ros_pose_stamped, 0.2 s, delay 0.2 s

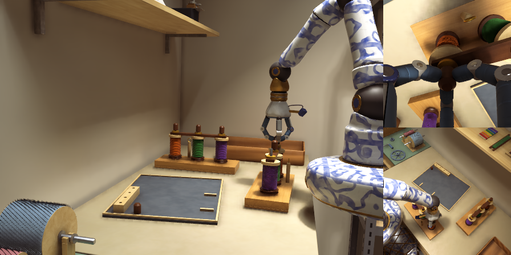R 331 -213 945, -1 -2 -100, 78 63 -2, 15, tips 0 -16 131, 14 8 131, -13 7 131. Base. Camera 257 1192 1189, 27 -95 -14, -96 -27 2
pose: {position: {x: 0.3310, y: -0.2130, z: 0.9445}, orientation: {x: -0.430, y: -0.903, z: 0.010, w: 0.000}}
gripper: {position: 0.0151}
thumb: {thumb_x: 0.0000, thumb_y: -0.0159, thumb_z: 0.1309}
index: {index_x: 0.0138, index_y: 0.0076, index_z: 0.1310}
middle: {middle_x: -0.0132, middle_y: 0.0070, middle_z: 0.1309}
base: {forward: 0.0000, left: 0.0000, turn_left: 0.000}

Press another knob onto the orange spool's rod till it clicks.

pose: {position: {x: 0.3306, y: -0.2138, z: 0.9347}, orientation: {x: -0.431, y: -0.903, z: 0.009, w: 0.002}}
gripper: {position: 0.0002}
thumb: {thumb_x: 0.0000, thumb_y: -0.0046, thumb_z: 0.1236}
index: {index_x: -0.0037, index_y: -0.0022, index_z: 0.1176}
middle: {middle_x: 0.0038, middle_y: -0.0020, middle_z: 0.1189}
base: {forward: 0.0000, left: 0.0002, turn_left: 0.000}
